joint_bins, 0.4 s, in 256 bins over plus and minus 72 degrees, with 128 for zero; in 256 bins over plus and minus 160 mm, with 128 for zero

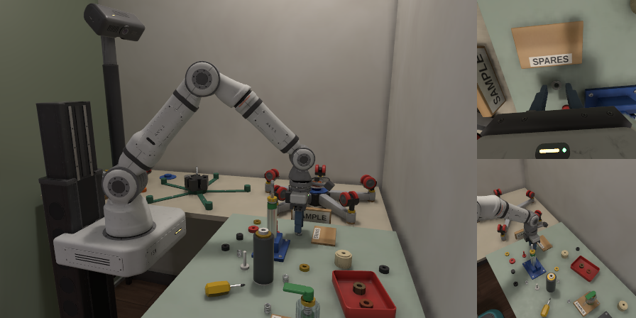R joints -16 35 100 0 46 16, 584 152 29, -1 -1 -100, 0 -100 1, 36. Torso joints 409. Camera 704 -822 465, -30 93 -22, 95 31 -1

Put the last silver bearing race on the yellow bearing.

128 130 129 128 125 128 83 128
